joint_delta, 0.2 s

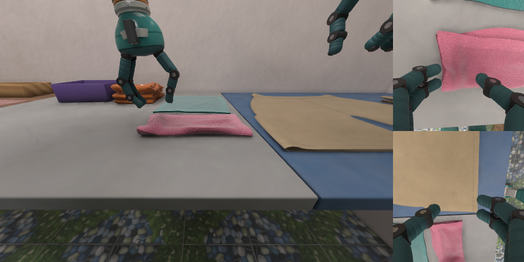R joints 112 87 -64 117 108 -98 -121, 439 -259 170, 0 0 -100, -100 0 0, 52, tips 0 -35 146, 12 34 147, -12 34 147. L joints 108 59 -70 107 -85 85 -18, 491 97 70, 0 -11 -99, 1 -99 11, 49, tips 0 33 145, 12 -32 146, -12 -32 146. Torso joints 378. Base. Head 0 26. Camera 187 0 133, 90 0 -43, 0 -100 0

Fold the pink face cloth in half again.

Rt500500500i500501500m500500500 L495498498499495496499500t500500500i500499500m500499500
